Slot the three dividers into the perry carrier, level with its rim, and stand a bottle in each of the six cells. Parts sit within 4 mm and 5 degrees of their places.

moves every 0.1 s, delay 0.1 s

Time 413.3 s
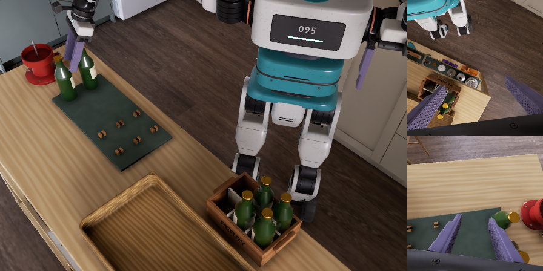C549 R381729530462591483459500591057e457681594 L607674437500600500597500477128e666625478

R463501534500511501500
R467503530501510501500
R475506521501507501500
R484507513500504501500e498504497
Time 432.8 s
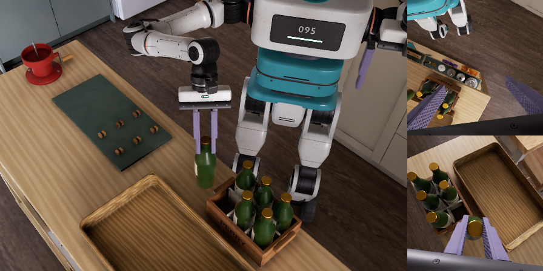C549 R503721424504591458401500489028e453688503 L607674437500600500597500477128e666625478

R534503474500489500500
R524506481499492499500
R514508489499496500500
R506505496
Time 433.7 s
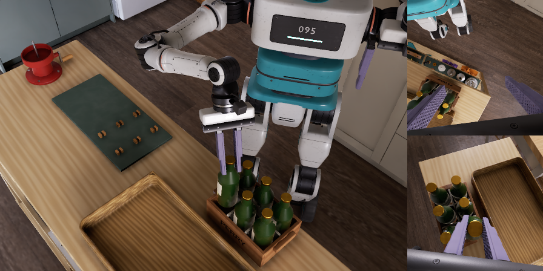C549 R515725414509590458403499477028e460690494 L607674437500600500597500477128e666625478

R500516500
R500520500
R500523501
R499521501
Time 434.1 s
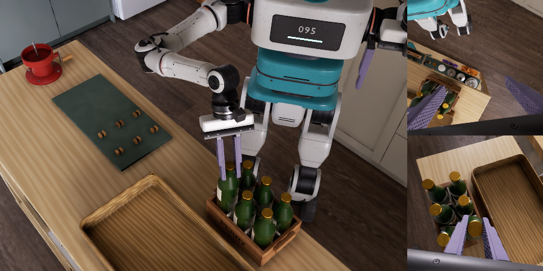C549 R515734414509590458403499477028e459694495 L607674437500600500597500477128e667625478

R499519501
R500517501
R501514501
R500510500500500500530
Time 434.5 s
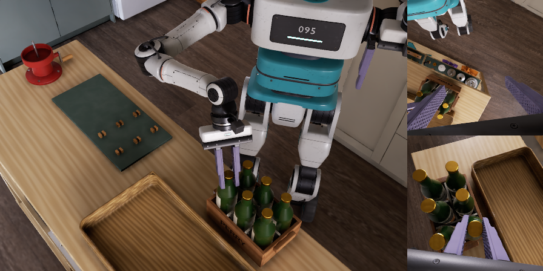C549 R515743414509590458403499477028e459698496 L607674437500600500597500477128e667625478

R500504500
hold
hold
R500501501
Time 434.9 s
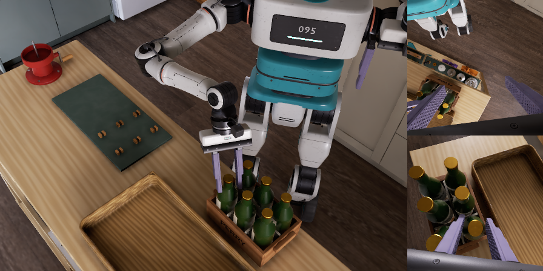C549 R515744414509590458403499477058e459699497 L607674437500600500597500477128e667625478

hold
hold
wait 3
R500501500
hold
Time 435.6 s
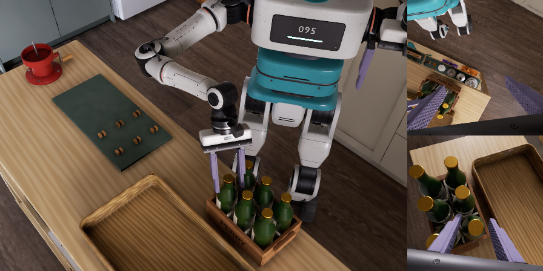C549 R515744414509590458403499477058e459699497 L607674437500600500597500477128e667625478

hold
hold
R500491500
R500481500
R501472500
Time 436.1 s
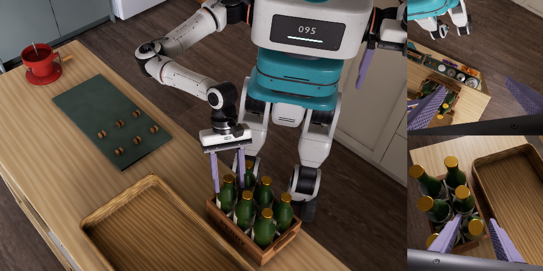C549 R515742414509590458403500477058e459697496 L607674437500600500597500477128e666625478

R501467502
R500465507
R500467515
R500475524
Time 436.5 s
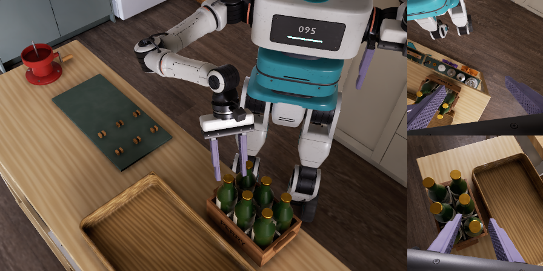C549 R515728417509590458403499477058e458691495 L607674437500600500597500477128e666625478

R501483531e490489512
R501489533
R501494532
R501497526
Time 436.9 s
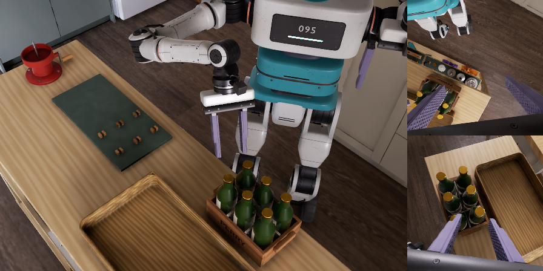C549 R515720430509590458403499477058e453688502 L607674437500600500597500477128e667624478

R501498518
R500499509
hold
hold
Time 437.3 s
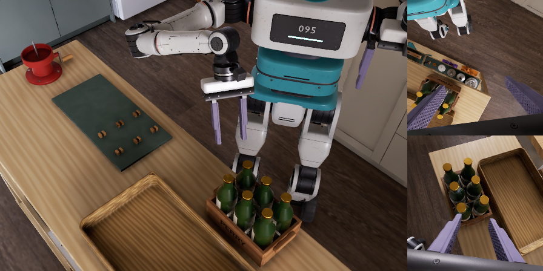C549 R516720437509590458403499477058e452687504 L607674437500600500597500477128e667624478

hold
hold
hold
hold
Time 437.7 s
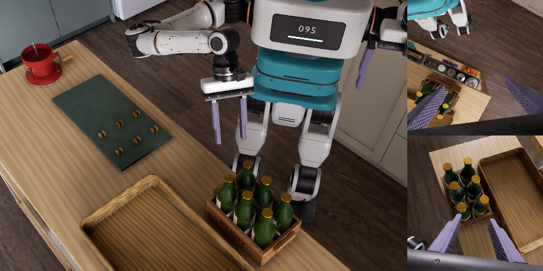C549 R516720437509590458403499477058e452687504 L607674437500600500597500477128e667624478

hold
hold
hold
hold
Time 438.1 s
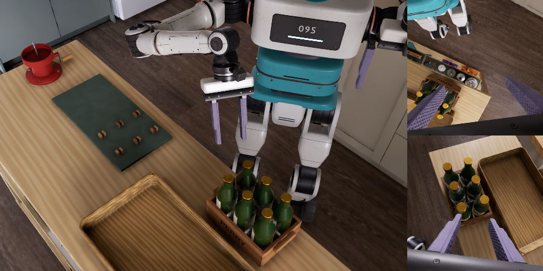C549 R516720437509590458403499477058e452687504 L607674437500600500597500477128e667624478

done
